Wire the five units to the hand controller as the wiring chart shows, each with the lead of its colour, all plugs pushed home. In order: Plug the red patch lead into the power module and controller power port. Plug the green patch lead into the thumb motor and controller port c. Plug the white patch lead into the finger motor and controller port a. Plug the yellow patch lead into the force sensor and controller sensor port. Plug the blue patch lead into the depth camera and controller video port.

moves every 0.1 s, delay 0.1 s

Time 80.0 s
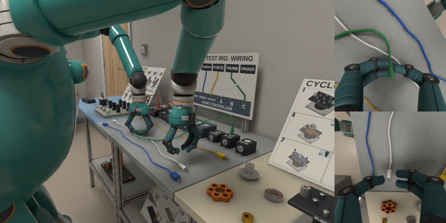C515 R512572394499600499579501562020t500481629i512518631m488518631e512473332 L471584465501600500402501520005t500513629i512492630m488491630e433467494

L516500496t500505501i500492501m500493500
L515500497
L509503498t500501500i500498500m500498500
L501505500
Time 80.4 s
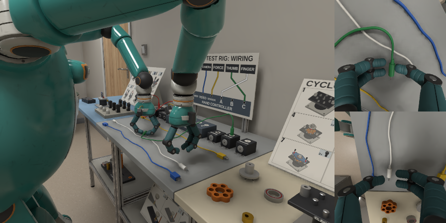C515 R512572394500600500579501562020t500481629i512518631m488518631e512473332 L478584463500600500402501520017t500518630i512483631m488483631e435471493

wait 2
Lm500501500
L500501500t500500501
Lm500501501
hold
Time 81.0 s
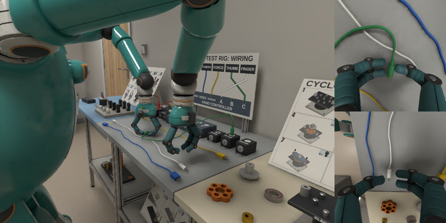C515 R512572394499600500579501562020t500481629i512518631m488518631e512473332 L478585463501600500402501520017t500518629i512483630m488483630e435472493

hold
L499501500499506501500t500495500i500505500m500505500
L499501500499513501500
L499502499499516500500m500505500
L498502499499515500500t500502500i500505500m500499500e500502501
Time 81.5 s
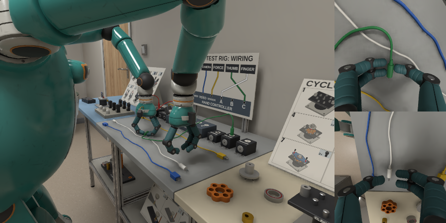C515 R512572394499600499579501562020t500481629i512518631m488518631e513473332 L478585463500600499404500529011t500514629i512486630m488487630e435473494

L498502499500509500500i500505500m500499500
Lt500501500i500499500m500501500
Lt500495498i500501499m500504499
Lt500490495i500504497m500508497
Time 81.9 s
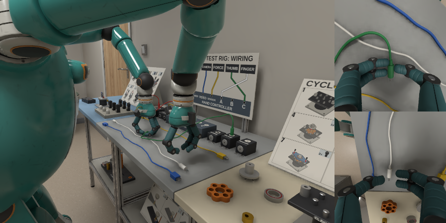C515 R512572394499600499579501562020t500481629i512518631m488518631e513473332 L478585463500600499409500542010t500515629i512490630m488487630e435473494

L500501500t500488493i500508495m500510495
hold
Lt500489494i500509496m500510496
Li500509496
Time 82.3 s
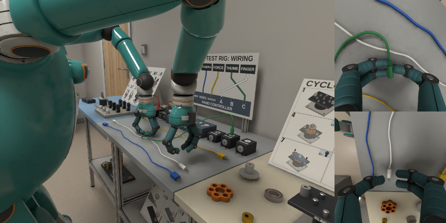C515 R512572394499600499579501562020t500481629i512518631m488518631e513473332 L478585463500600499409500542005t500512628i512490629m488489629e435473494

hold
Lm500510495
hold
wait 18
L503486498497501497500
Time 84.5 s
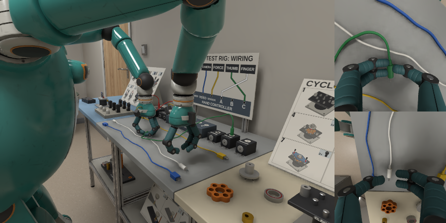C515 R512572394500600500579501562020t500481629i512518631m488518631e513473332 L478585463500600499409500542005t500512628i512490630m488489630e435473494

L507470496494502493500
L513460496488500488500
L517459496481497484500e467488533
L519465497477493483500
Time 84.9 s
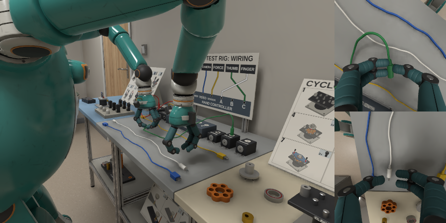C515 R512572394500600500579501562020t500481629i512518631m488518631e512473332 L481574461510599489410513542005t500512628i512490630m488489630e429467500

L521472498475491483500
L522478500475490483500
L522481501475489482500
L523484501475488482500
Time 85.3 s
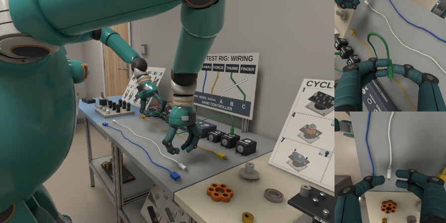C515 R512572394499600499579501562020t500481629i512518631m488518631e512473332 L490561460538583460415548520005t500512628i512490630m488489630e413472515

L524487502476487483500
L525490502476486483500
L524492501476485484500
L523494501475484485500
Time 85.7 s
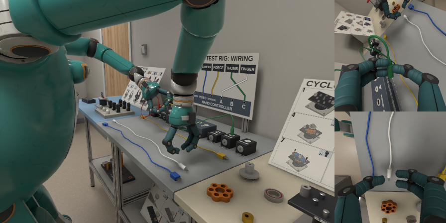C515 R512572394500600500579501562020t500481629i512518631m488518631e512473332 L502554460565552445430570483005t500512628i512490630m488489630e402494523

L523495501475484486500
L522498501475483488500
L521498501475482490500
L521499500474481491500
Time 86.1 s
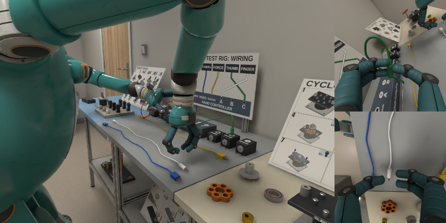C515 R512572394500600500579501562020t500481629i512518631m488518631e512473332 L512551461585517451454568443005t500512628i512490630m488489630e393528517

L522500500475480492500
L524502501475480494500
L527503501475479495500
L530506501477478497500e518534416
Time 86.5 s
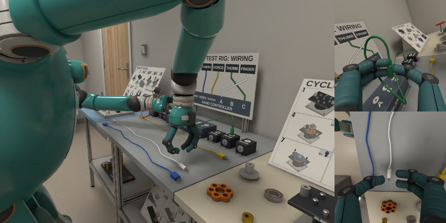C515 R512572394500600500579501562020t500481629i512518631m488518631e512473332 L522551462597492476482544412005t500512628i512490630m488489630e392554494

L533508501478477500500e527518417
L534510500481479503500e532502430
L532514499486482506500e534490450
L529514500493489507500e531484473
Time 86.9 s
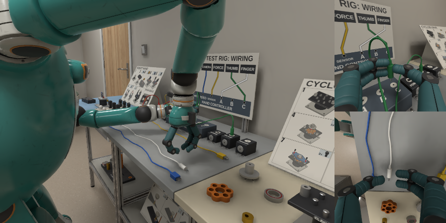C515 R512572394499600499579501562020t500481629i512518631m488518631e513473332 L535555464599490512513513402005t500512628i512490630m488489630e403563460

L524514500499494507500e526484490
L515508500e516490498
Le506496499
L501499499
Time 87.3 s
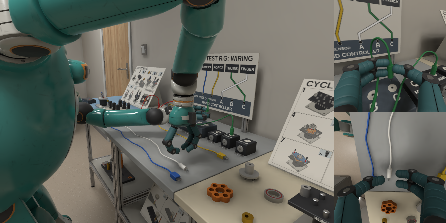C515 R512572394499600499579501562020t500481629i512518631m488518631e512473332 L545561465597499524524510403005t500512628i512490630m488489630e413558454

hold
hold
hold
hold
L500504499500500501500
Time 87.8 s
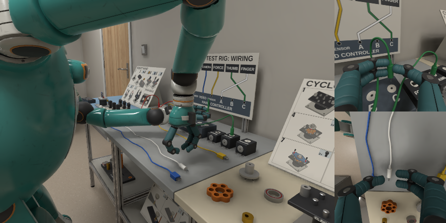C515 R512572394499600499579501562020t500481629i512518631m488518631e512473332 L545561465597499524524510403005t500512628i512490630m488489630e413558453

L501509499499500501500
L501510499
L500508500
L500505500
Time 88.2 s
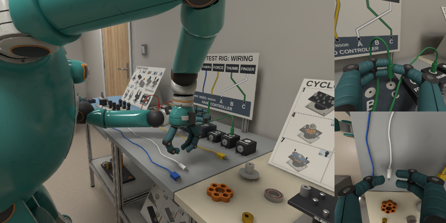C515 R512572394499600499579501562020t500481629i512518631m488518631e512473332 L545564465597500524524509403005t500512628i512490630m488489630e414557453

hold
hold
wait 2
L500501500
L500502500
